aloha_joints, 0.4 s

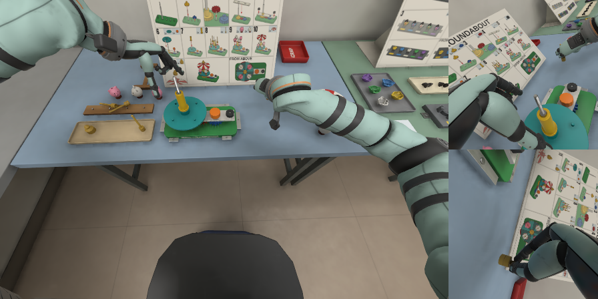R joints 67 47 -49 111 47 -90 33, 629 -137 62, 54 -46 -71, 66 75 1, 0, tips 13 30 104, 14 44 105, 6 37 56. L joints 82 75 -51 108 116 -66 48, 552 147 163, -20 -35 -92, -88 48 0, 59, tips 12 11 103, 13 -86 105, 5 -37 63. Torso joints 134. Base. Head 1 46. Camera 213 2 440, 47 1 -88, 2 -100 0
[1.431, 1.308, -0.890, 1.880, 2.026, -1.147, 0.839, 0.74, 0.012, 0.011, 0.103, 0.013, -0.086, 0.105, 0.005, -0.037, 0.063, 1.174, 0.827, -0.851, 1.939, 0.812, -1.572, 0.572, 0.00, 0.013, 0.030, 0.104, 0.014, 0.044, 0.105, 0.006, 0.037, 0.056, 0.134, 0.000, 0.000, 0.000, 0.017, 0.803]

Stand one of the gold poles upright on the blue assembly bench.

[1.431, 1.307, -0.890, 1.880, 2.025, -1.147, 0.839, 0.74, 0.012, 0.010, 0.104, 0.013, -0.089, 0.104, 0.005, -0.036, 0.063, 1.146, 0.814, -0.888, 1.940, 0.691, -1.560, 0.572, 0.00, 0.014, 0.035, 0.103, 0.015, 0.039, 0.104, 0.006, 0.037, 0.056, 0.134, 0.000, 0.000, 0.000, 0.017, 0.803]
